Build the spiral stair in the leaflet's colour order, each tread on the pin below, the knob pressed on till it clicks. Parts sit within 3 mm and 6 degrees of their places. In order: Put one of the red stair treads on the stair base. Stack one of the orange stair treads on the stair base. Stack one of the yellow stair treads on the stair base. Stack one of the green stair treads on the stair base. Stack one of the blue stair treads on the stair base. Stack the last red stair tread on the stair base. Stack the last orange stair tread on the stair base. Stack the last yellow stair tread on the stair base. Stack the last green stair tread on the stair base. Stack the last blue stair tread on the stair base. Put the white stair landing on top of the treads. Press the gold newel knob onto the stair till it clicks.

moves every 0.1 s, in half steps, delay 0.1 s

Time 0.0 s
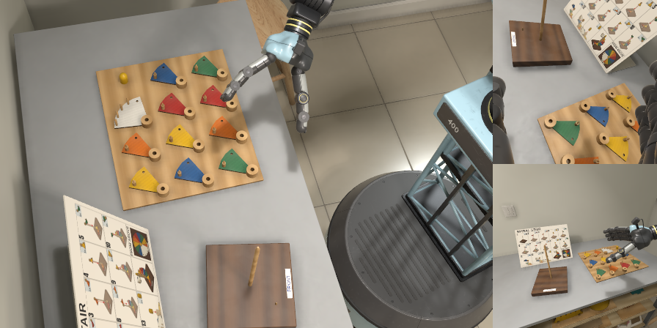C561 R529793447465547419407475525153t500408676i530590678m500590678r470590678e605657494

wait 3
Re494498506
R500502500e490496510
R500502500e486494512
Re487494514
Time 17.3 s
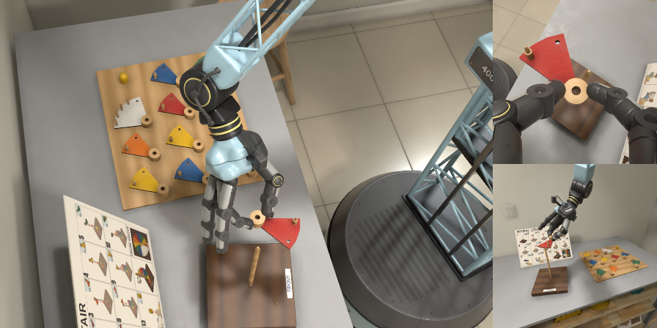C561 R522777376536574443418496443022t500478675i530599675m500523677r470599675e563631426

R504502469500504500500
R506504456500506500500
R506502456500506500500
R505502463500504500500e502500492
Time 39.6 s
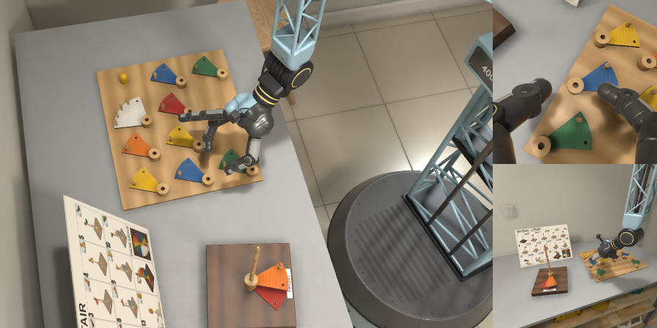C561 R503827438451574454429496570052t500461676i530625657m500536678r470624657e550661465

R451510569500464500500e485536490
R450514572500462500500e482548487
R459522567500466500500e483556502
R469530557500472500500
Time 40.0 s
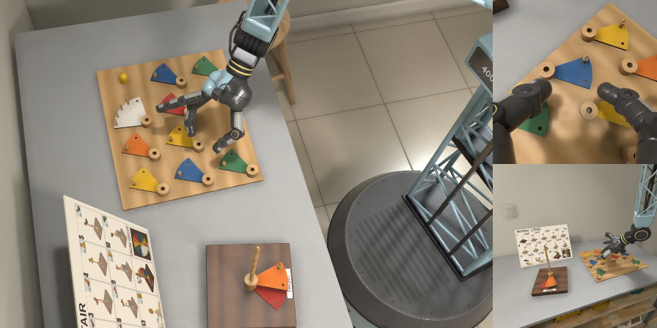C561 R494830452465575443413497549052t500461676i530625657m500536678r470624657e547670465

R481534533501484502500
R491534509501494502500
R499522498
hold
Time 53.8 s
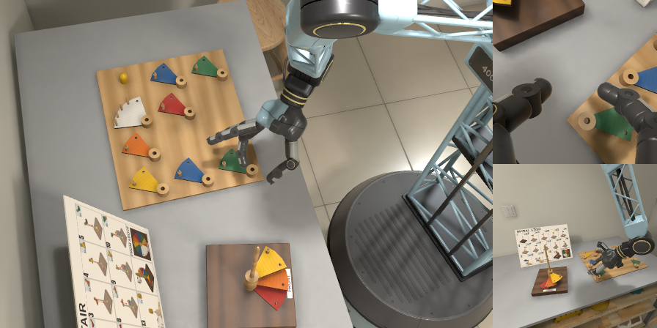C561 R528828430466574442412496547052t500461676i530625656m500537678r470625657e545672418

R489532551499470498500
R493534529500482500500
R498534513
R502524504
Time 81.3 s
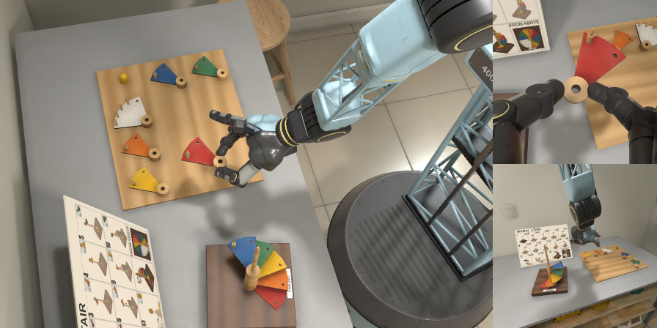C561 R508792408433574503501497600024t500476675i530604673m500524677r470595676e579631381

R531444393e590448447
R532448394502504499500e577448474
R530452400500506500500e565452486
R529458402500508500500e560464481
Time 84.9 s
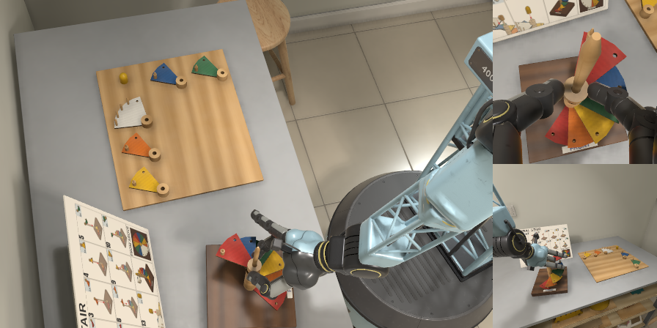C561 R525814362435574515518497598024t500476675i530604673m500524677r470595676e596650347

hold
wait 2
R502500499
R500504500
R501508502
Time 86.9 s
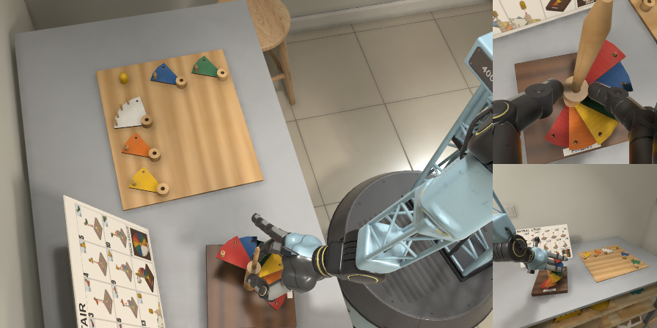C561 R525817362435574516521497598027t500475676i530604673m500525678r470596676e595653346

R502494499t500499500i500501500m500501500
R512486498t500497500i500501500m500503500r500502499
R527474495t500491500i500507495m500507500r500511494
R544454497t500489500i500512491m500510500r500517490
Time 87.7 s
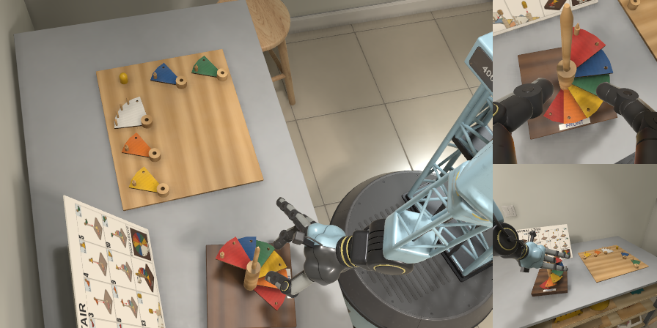C561 R537804367436575517521497598051t500462676i530620661m500536678r470616663e600638351

R455506611498500492500i500504497r500505496
R429522600498502492500r500503497
R417528590498502492500
R411530584498500492500e420524579
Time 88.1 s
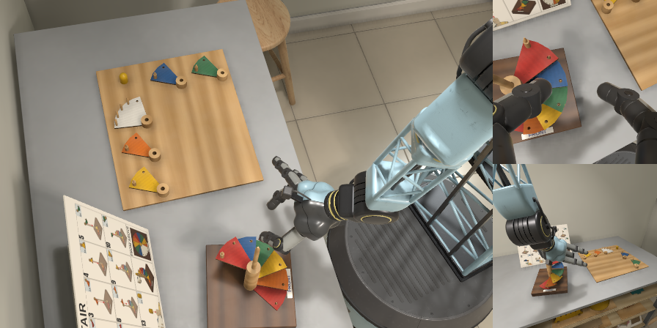C561 R528806389440579516522497598052t500461676i530625657m500536678r470623658e582639368

R409530583498500492500
R409530585498500492500
R410528582499500494500
R410530582497500495500
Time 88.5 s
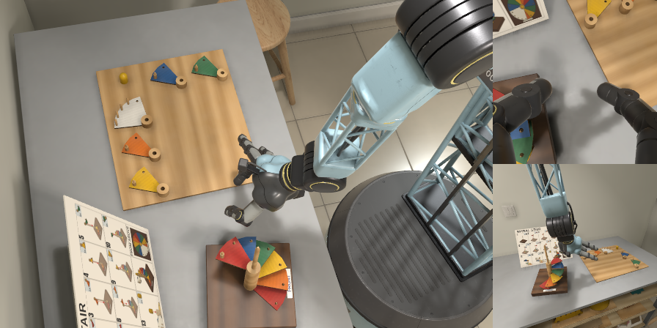C561 R511812404445582516522496598052t500461676i530625657m500536678r470624657e571643380

R411530580496500493500
R410530582496500493500
R411530584498500492500
R410530582499500494500e457540580
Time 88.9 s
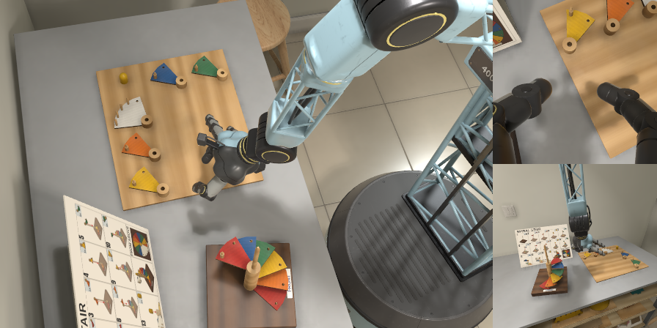C561 R491820423449585515522496597052t500461676i530625657m500536678r470624657e556651403

R411530580497500495500e460544578
R416530577497500495500e463546579
R423532573497500495500
R437536556498500496500
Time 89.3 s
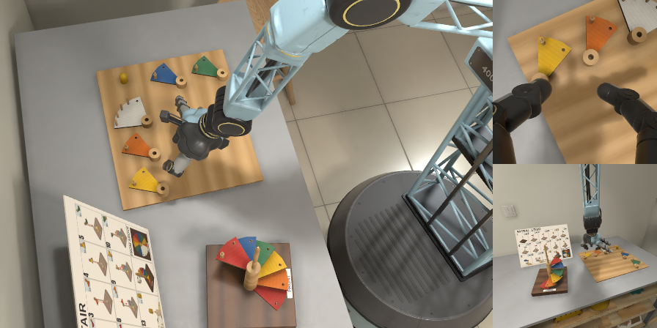C561 R473826440453587514522496598052t500461676i530625657m500536678r470624657e548661419

R454540541498500496500
R476538519
R492534506
R502520499
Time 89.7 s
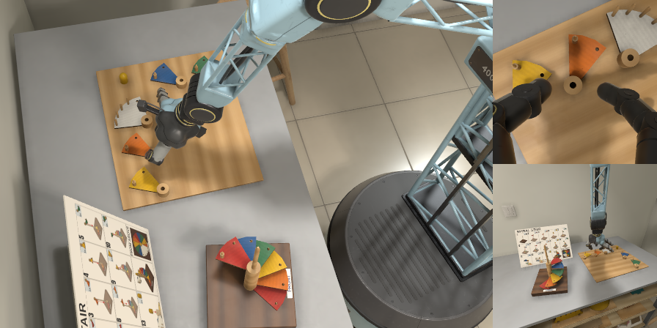C561 R464834447456589513522496598052t500461676i530625657m500536678r470624657e544670425

hold
hold
hold
hold
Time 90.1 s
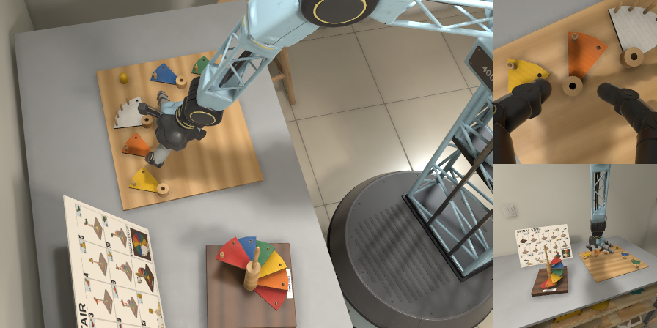C561 R465836447456589513522496598052t500461676i530625657m500536678r470624657e544671425

R498514501500498500500t500503500m500497500
R496526502500494500500t500505500m500495500
R497536504
R499536503t500505500m500495500
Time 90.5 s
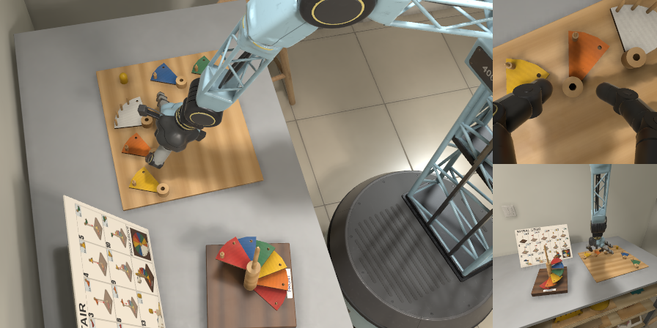C561 R464839447455589512519496598046t500464676i530625657m500533678r470624657e543675427

R501532502t500505500m500496500
R502528499t500505500m500496500
R500522500t500505500m500496500
R500514500t500505500m500496500
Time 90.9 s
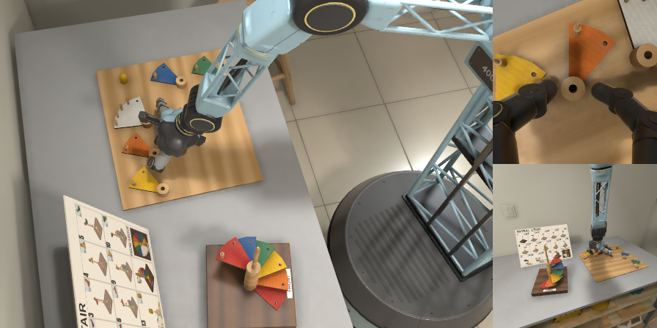C561 R464846447455589512519496598035t500470676i530625657m500528678r470624657e542680428

R501508502t500505500m500496500
Rt500505500m500496500
R500500500t500505500m500496500
Rt500501500m500499500
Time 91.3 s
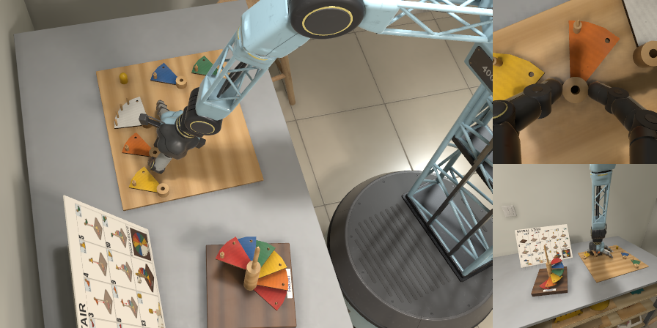C561 R464848448455589512519496598027t500474676i530625657m500524678r470624657e542681428

R500496500t500504498i500498501m500492497r500499501
R500480500t500509496i500495505m500484494r500497503
R501458497t500513495i500493506m500479492r500494505
R505432488500498500500t500512496i500492506m500481493r500492506
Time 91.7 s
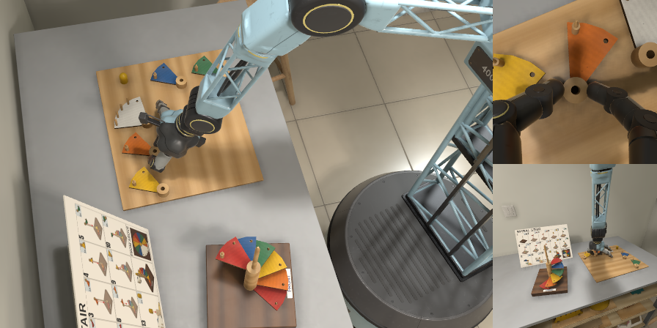C561 R464845448455589512519497598024t500476675i530621660m500523677r470622658e542680428

R515416476500494500500i500492506m500480493r500492506
R527412454500490500500i500492506m500481493r500492506
R539416434500486500500i500492505r500492505
R547422418500482500500t500512496i500492505r500492505
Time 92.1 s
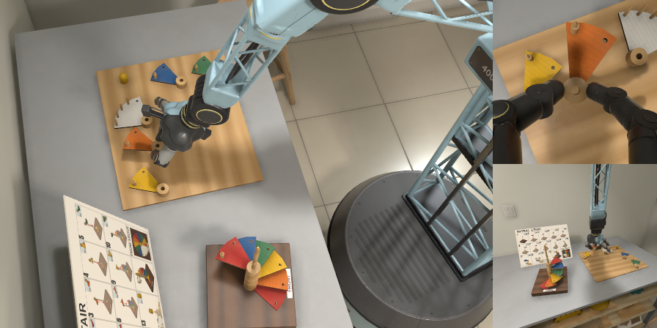C561 R469826439454588509513497599023t500477675i530610668m500522677r470611667e548660425

R553428413500480500500i500492505r500492505
R554432414501482497500i500492505r500494504e542426452
R555432412501482497500i500493504r500494504e545428449
R554434410499484498500i500496502r500493504e549430451
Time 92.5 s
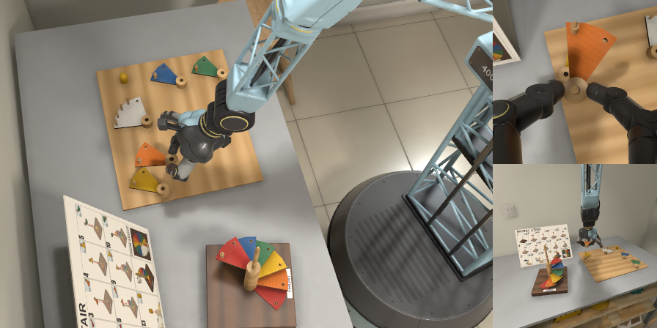C561 R479813423453588504501496600023t500477675i530601674m500522677r470604671e554647419

R555434412500484500500r500493504e551432455
R557436412500486500500i500498500r500494503e556436452
R559436411499486498500e559436450
R559436411499488498500i500497501e565440447
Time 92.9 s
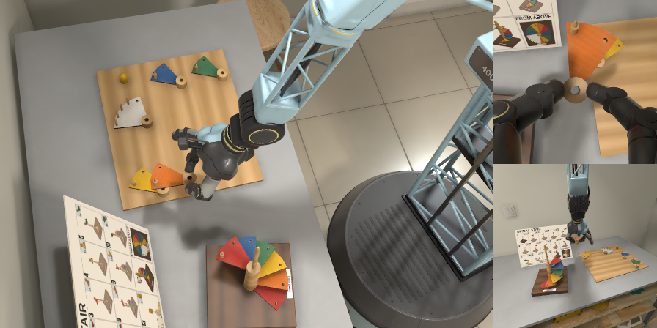C561 R492798402453588498489497599023t500477675i530597675m500522677r470596676e568630406

R557436412502490499500e567442448
R559438411502490499500e571446446
R559438411499490498500e575448446
R556444413499490498500e577454445
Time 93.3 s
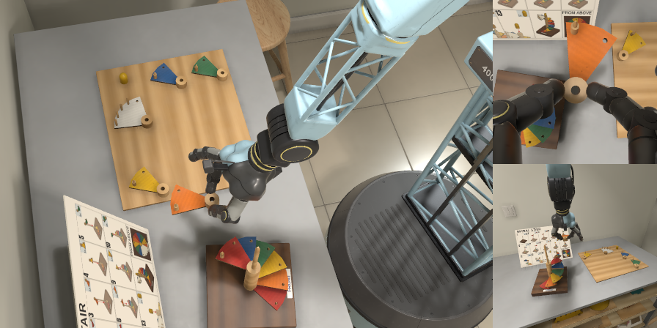C561 R503786386453588495482496598023t500477675i530595676m500522677r470595676e579621397

R554452419e574464444
R547468427500500500500
R538484436500504500500
R525498450500508500500
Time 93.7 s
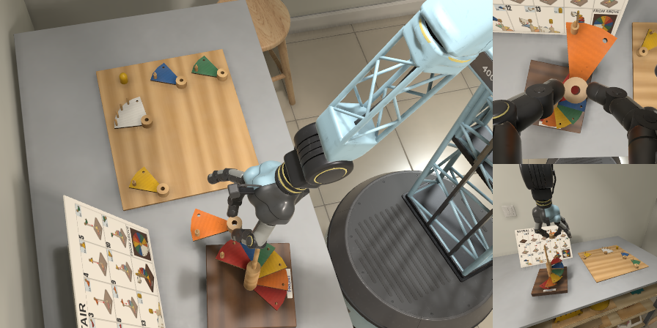C561 R514778369454588493480497598023t500477675i530595676m500522677r470595676e596613383

R517506464502510499500
R510508481
hold
hold
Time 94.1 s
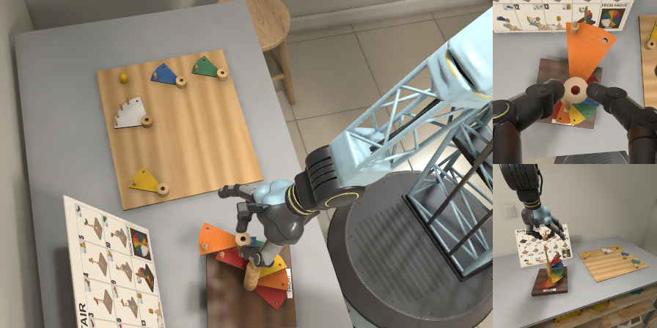C561 R517779363454589496484496599023t500477675i530595676m500522677r470595676e601615375

hold
R518502499500506500500
R536502494500510500500
R542502493501510502500
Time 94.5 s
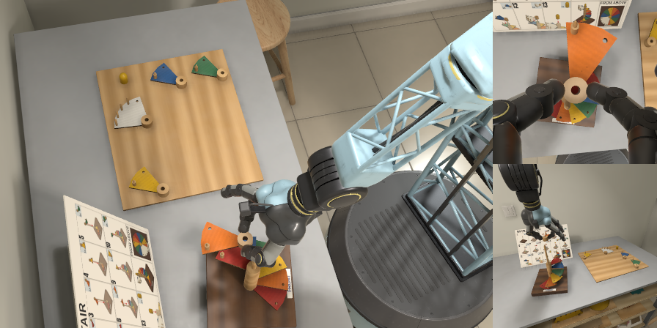C561 R520779363454589497488497599023t500477675i530595676m500522677r470595676e604615372

R534504495501506502500
R518510499500504500500
R504514500
R500516500
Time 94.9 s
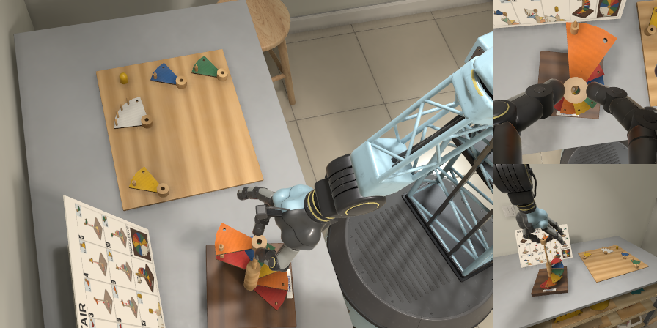C561 R524781363453588499491497600023t500477675i530595676m500522677r470595676e607616368

R502518499
R500520500
R498526501
R500538500
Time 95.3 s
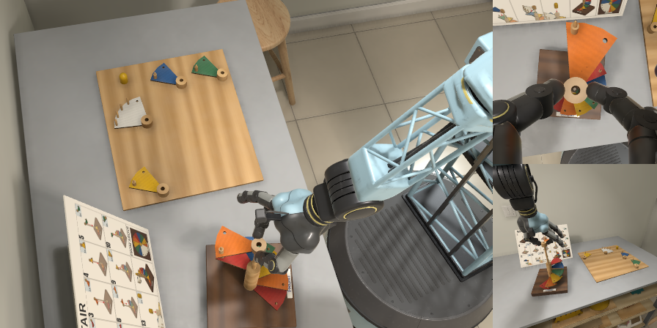C561 R524784363453588499491496600023t500477675i530595676m500522677r470595676e605617368

R502550499
R501564502
R501574502
R501572502e458556482
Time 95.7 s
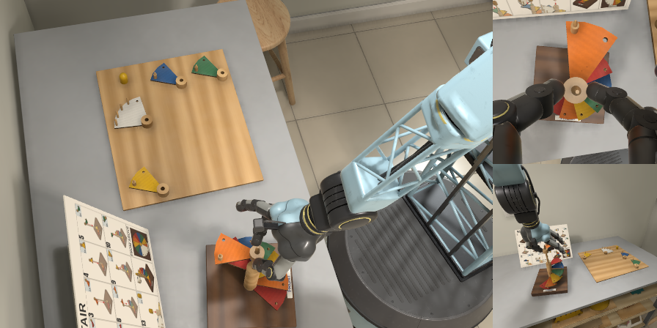C561 R524796363453589499491496600023t500477675i530595676m500522677r470595676e598625365

R500560500e466548484
R500544500
R501530502
R501516502
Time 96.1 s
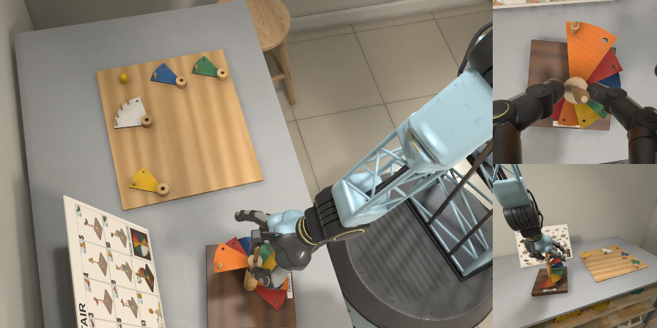C561 R524808363454589499491496600023t500477675i530595676m500522677r470595676e590636362

hold
hold
hold
R500500500500498500500
R501502502500496500500
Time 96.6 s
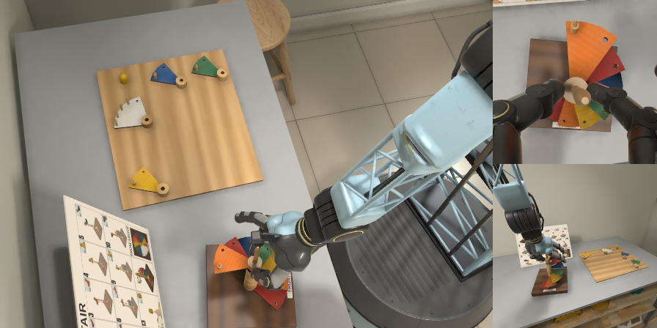C561 R524809363453588499491497600023t500477675i530595676m500522677r470595676e589636362

R501506502500496500500
R501510502
R500512500500502500500
R500512500500508500500
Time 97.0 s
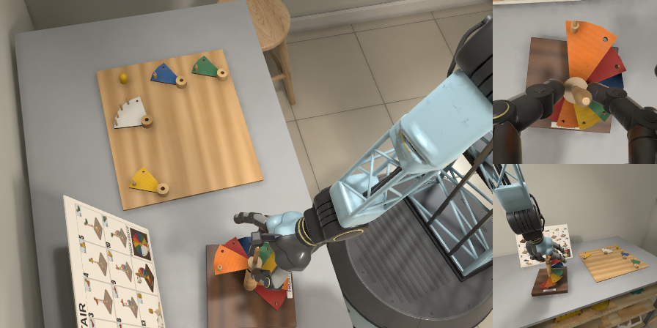C561 R524810363453588498489496599023t500477675i530595676m500522677r470595676e588637363

R500510500500510500500
R502510499500508500500
R500508500
R501506502500502500500
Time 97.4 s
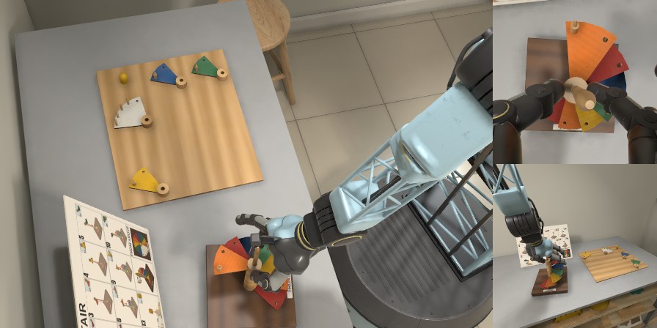C561 R524812362453588500495497600023t500477675i530595676m500522677r470595676e588640360

R501502502
hold
R500500500
hold
hold
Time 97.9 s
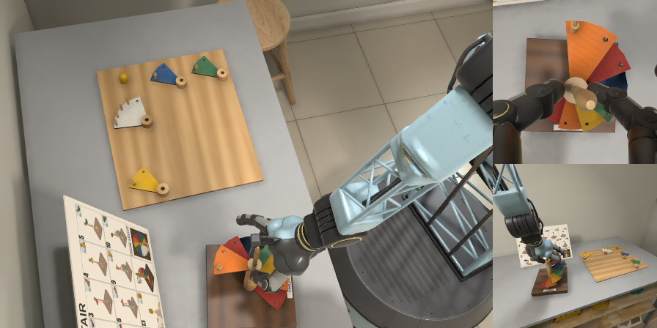C561 R524812362453588501495497600023t500477675i530595676m500522677r470595676e589640359

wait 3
R501500502t500508498m500487496
R501498502t500502499m500497499
Rt500499500m500501500
R500498500
R500496500t500499500
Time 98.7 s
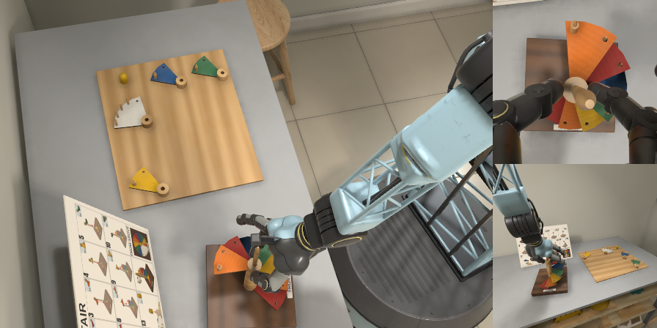C561 R525812363453588501495497600026t500475675i530595676m500524678r470595676e589640360

R501494502m500501500
R510482501t500496500m500503500
R520468503t500491500i500512494m500508500r500512494
R532446512500494500500t500487500i500517491m500511500r500517491
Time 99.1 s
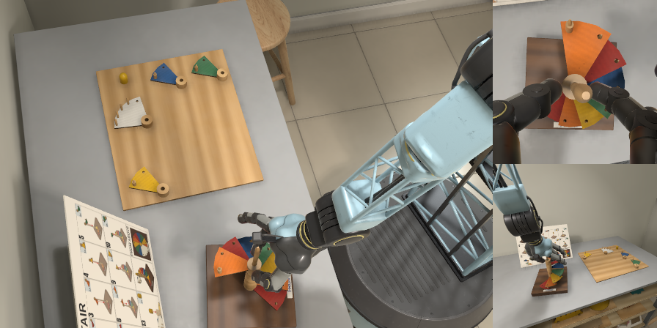C561 R526808363453588501495497600034t500471676i530598675m500527678r470598675e591636360

R538434528500488500500t500490500i500519488r500517490
R527450554500482500500i500516489r500516489e501444556
R511478576500478500500i500513490r500513490e472470565
R500498584502476499500e445486579
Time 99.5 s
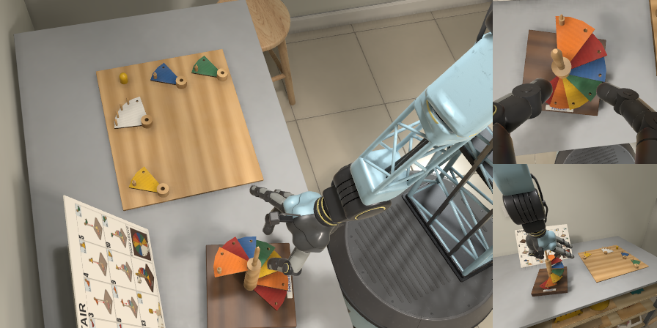C561 R532799372453588495483496599051t500461676i530620661m500536678r470620661e591626371

R474512591i500504496r500504496e430502585
R446526595499500498500i500502498r500503497e425522579
R420540584497516499500r500504496e428542557
R408546570499528498500i500501499
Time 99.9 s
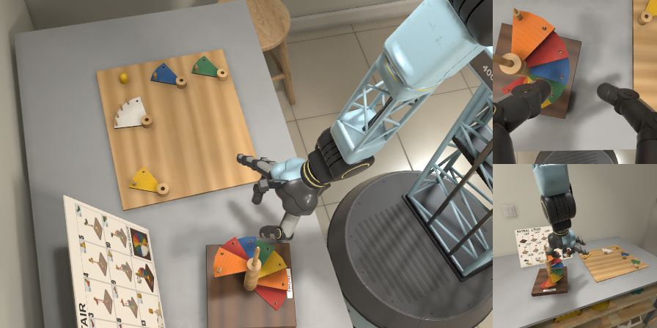C561 R525802389454589494479496598052t500461676i530624658m500536678r470621660e581627383

R403546561500536500500
R402546559500538500500
R400548558500538500500
R400548558501538502500
